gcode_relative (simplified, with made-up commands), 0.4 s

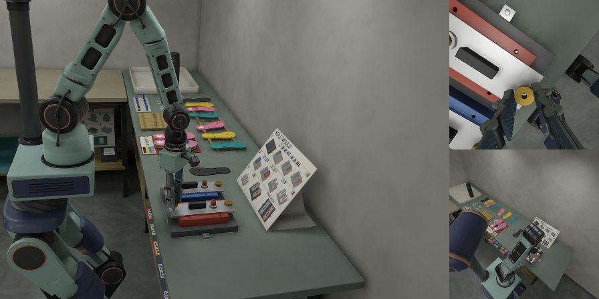R 341 -38 833, 1 0 -100, -64 -77 -1, 26. Base. Camera 137 -1208 1559, 27 87 -41, 96 -26 8

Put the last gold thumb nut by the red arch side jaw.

G91 G1 X1.5 Y1.7 Z-0.4 A0.0 B0.0 C0.0 S16.2
